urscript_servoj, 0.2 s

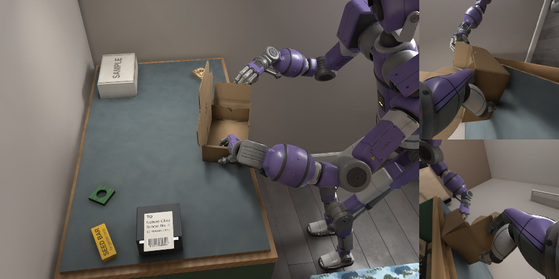R joints 29 31 3 113 100 -44 -79, 519 -156 975, 70 48 -54, 15 63 76, 50, tips 15 14 125, 21 79 126, 4 79 125, -13 80 121. L joints 73 26 -26 72 83 -75 -106, 632 122 901, 57 -24 -79, 32 94 -6, 3, tips 17 -35 123, 21 -53 125, 7 -53 125, -12 -53 122. Torso joints 417. Base. Camera 772 963 1796, -9 -72 -69, -99 12 0
servoj([0.5106, 0.5389, 0.0565, 1.9746, 1.7494, -0.7698, -1.3750]) # right
rq_move(123) # right
set_thumb([0.015, 0.014, 0.125]) # right
set_index([0.021, 0.079, 0.126]) # right
set_middle([0.004, 0.079, 0.125]) # right
set_ring([-0.013, 0.080, 0.121]) # right
servoj([1.2702, 0.4585, -0.4603, 1.2538, 1.4413, -1.3119, -1.8488]) # left
rq_move(248) # left
set_thumb([0.017, -0.035, 0.123]) # left
set_index([0.021, -0.053, 0.125]) # left
set_middle([0.007, -0.053, 0.125]) # left
set_ring([-0.012, -0.053, 0.122]) # left
set_torso([0.417])
set_base([0.000, 0.000, 0.0000])

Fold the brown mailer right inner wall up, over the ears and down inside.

servoj([0.5814, 0.5024, -0.0201, 1.9572, 1.6985, -0.7347, -1.3188]) # right
rq_move(122) # right
set_index([0.021, 0.080, 0.126]) # right
set_middle([0.004, 0.080, 0.125]) # right
servoj([1.2583, 0.4520, -0.4652, 1.2303, 1.4337, -1.3002, -1.8744]) # left
rq_move(255) # left
set_thumb([0.020, -0.072, 0.104]) # left
set_index([0.019, -0.029, 0.113]) # left
set_middle([0.005, -0.041, 0.119]) # left
set_ring([-0.011, -0.047, 0.119]) # left
set_base([0.000, 0.000, 0.0003])
